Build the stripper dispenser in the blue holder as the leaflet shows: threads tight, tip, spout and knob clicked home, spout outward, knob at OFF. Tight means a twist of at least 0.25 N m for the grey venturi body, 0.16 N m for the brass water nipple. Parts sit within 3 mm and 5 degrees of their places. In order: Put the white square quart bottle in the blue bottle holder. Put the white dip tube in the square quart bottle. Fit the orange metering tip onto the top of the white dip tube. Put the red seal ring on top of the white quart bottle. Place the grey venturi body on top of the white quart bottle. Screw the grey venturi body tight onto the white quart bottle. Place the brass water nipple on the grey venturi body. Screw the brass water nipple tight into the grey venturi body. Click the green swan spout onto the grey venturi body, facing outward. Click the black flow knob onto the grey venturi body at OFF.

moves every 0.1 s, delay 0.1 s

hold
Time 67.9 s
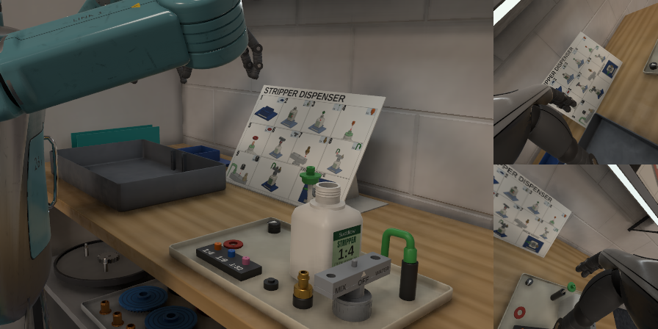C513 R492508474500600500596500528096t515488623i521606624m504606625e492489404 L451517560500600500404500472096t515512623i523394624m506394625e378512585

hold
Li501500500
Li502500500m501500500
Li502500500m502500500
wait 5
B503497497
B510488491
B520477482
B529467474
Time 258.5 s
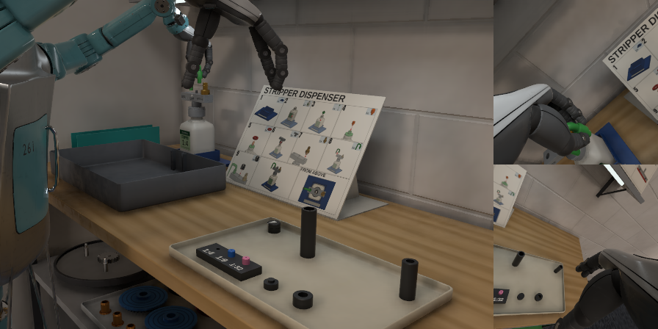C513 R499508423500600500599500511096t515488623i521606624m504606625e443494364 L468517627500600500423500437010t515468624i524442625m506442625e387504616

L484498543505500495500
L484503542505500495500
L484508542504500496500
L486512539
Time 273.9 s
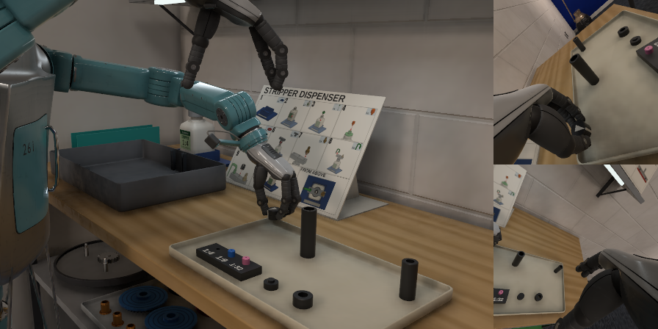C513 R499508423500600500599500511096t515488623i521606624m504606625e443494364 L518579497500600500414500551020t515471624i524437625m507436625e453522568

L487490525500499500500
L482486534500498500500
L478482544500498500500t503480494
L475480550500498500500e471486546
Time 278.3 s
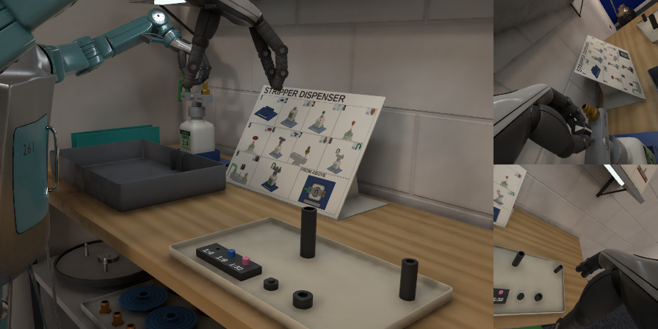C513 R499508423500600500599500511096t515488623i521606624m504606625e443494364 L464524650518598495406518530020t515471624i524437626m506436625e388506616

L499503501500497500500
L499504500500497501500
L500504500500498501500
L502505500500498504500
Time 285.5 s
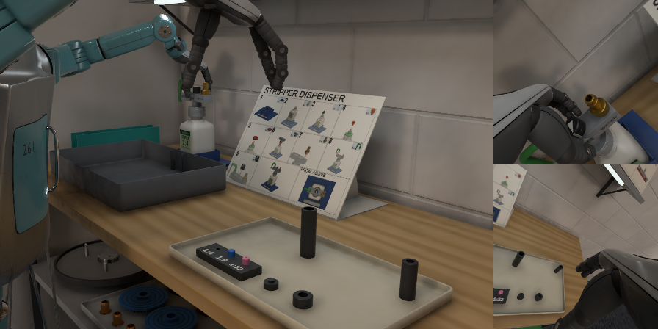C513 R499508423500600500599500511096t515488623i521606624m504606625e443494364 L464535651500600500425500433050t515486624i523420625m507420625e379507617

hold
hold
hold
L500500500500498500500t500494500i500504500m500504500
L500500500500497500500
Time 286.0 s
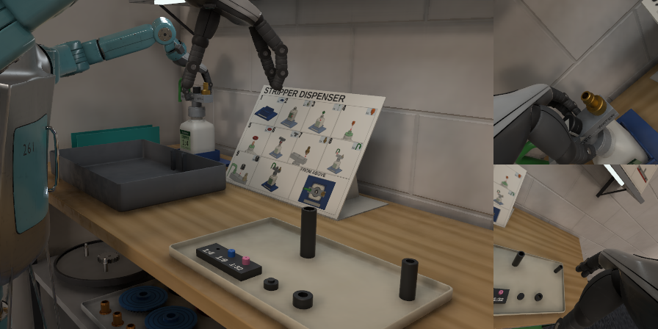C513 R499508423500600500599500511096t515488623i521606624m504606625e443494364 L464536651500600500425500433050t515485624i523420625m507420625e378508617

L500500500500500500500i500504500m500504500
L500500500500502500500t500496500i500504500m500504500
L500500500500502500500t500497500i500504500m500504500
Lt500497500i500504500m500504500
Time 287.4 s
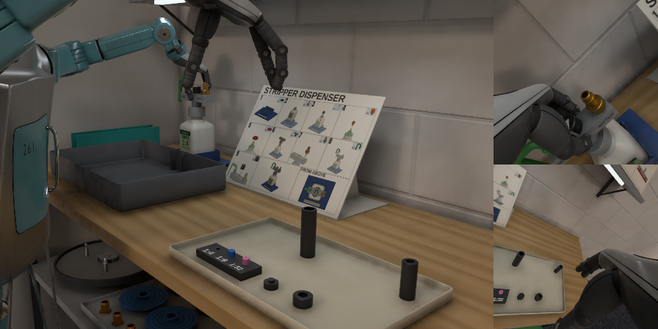C513 R499508423500600500599500511096t515488623i521606624m504606625e443494364 L464536651500600500420500440028t517474624i523431625m506432625e378507617

L500500500500516500500t500470489m500513495
L500500500500511500500
L501500500500506500500
L501500499t495471489
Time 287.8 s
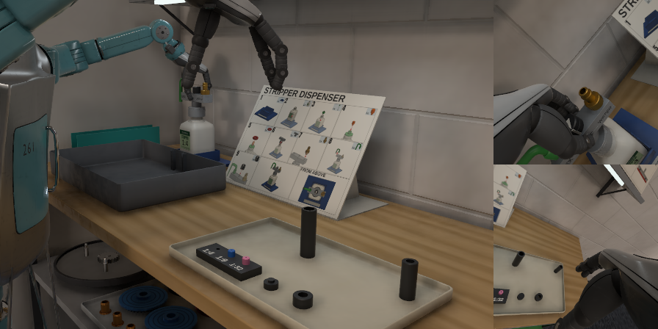C513 R499508423500600500599500511096t515488623i521606624m504606625e443494364 L464536651500600500410500456027t521474624i522430625m506433625e378507617

hold
Lt493471489
hold
Lt496485496i500509498m500506498
Lt501500500i500501500m500501500
Lt500501500i500499500m500499500
Lt500501500i500498500m500498500
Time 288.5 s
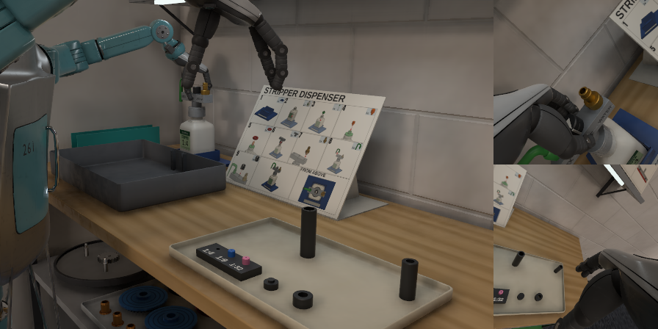C513 R499508423500600500599500511096t515488623i521606624m504606625e443494364 L464536651500600500410500456030t522476624i522429625m506433625e378507617

Lt499501500i500498500m500498500
Lt499502500i500498500m500497500
Lt497508500i501493500m500493500
Lt495507500m501493500
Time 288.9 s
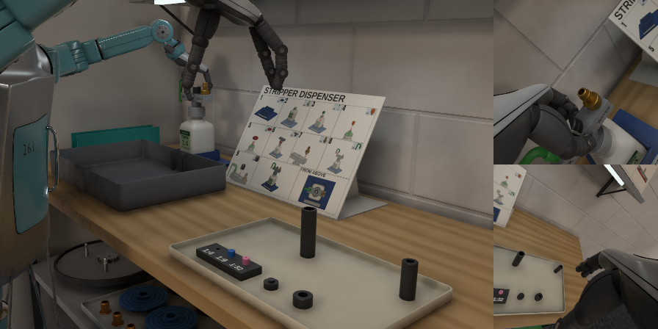C513 R499508423500600500599500511096t515488623i521606624m504606625e443494364 L464536651500600500410500457035t521478624i522426625m506430625e378507617

Li501497500
Lt497501500i501501500
Lt498500500m500499500
hold
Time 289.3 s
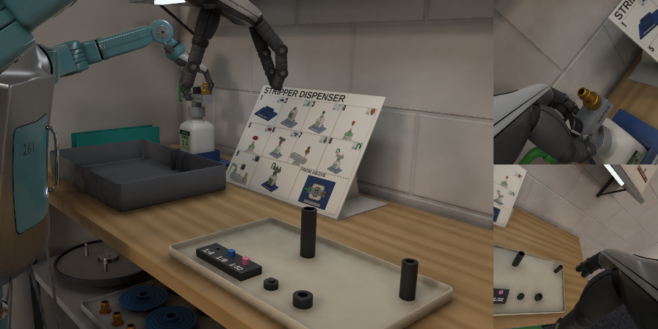C513 R499508423500600500599500511096t515488623i521606624m504606625e443494364 L464536651500600500410500457046t516484624i524422625m506423625e378507616

hold
L500495500500499500500
L500489500500497500500
L500483500500495500500
L499479500500493500500
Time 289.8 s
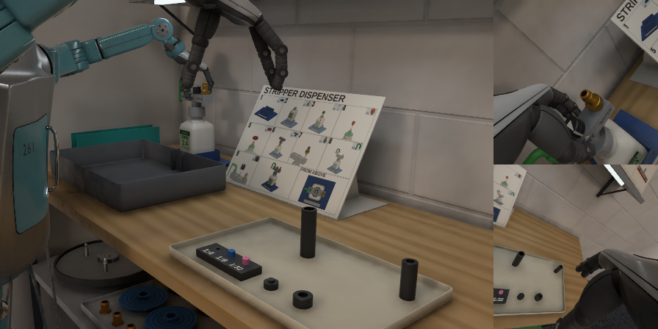C513 R499508423500600500599500511096t515488623i521606624m504606625e443494364 L464534651500600500411500455046t515484624i524422625m506423625e378507617

L497478498501493498500
L495480495502494497500
L490484492501496499500
L486488488499497501500
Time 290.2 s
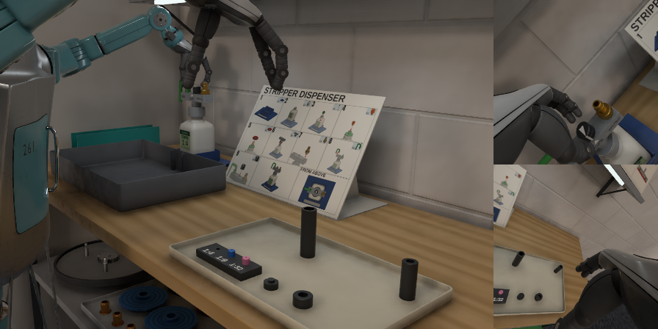C513 R499508423500600500599500511096t515488623i521606624m504606625e443494364 L463525650502600501415503447046t515484624i524422625m506423625e378507617

L480493483499498502500
L474495479499499502500
L469495476
L467495473e469504494
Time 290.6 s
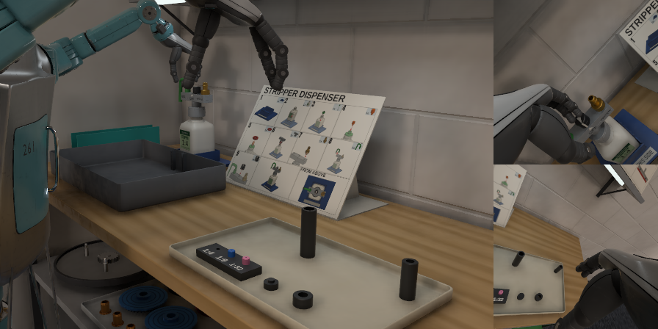C513 R499508423500600500599500511096t515488623i521606624m504606625e443494364 L455522643501600501417501444046t515484624i524422625m506423625e371506616

L466494472
L467494473
L472495477
L479496483
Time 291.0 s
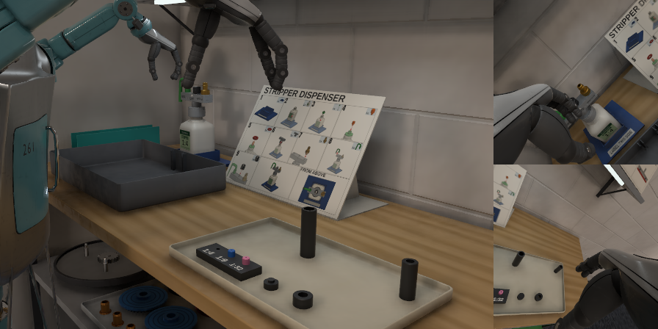C513 R499508423500600500599500511096t515488623i521606624m504606625e443494364 L440519630501600501417501444046t515484624i524422625m506423625e356508612

L489498491
hold
hold
L500500500
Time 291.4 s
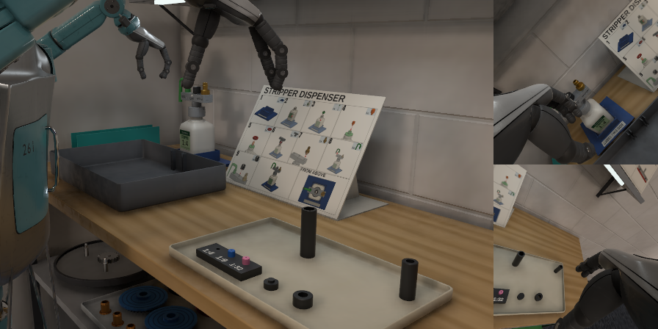C513 R499508423500600500599500511096t515488623i521606624m504606625e443494364 L435518627500600501417501444046t515484624i524422625m506423625e354508611

hold
hold
hold
hold
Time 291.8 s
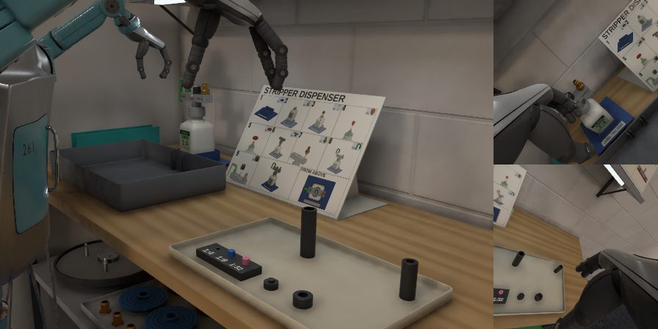C513 R499508423500600500599500511096t515488623i521606624m504606625e443494364 L435518627500600500417500444046t515484624i524422625m506423625e354508611

hold
hold
hold
hold
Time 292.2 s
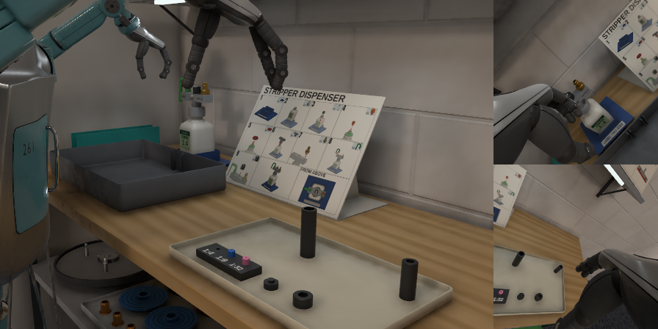C513 R499508423500600500599500511096t515488623i521606624m504606625e443494364 L435518627500600500417500444046t515484624i524422625m506423625e354508611

done
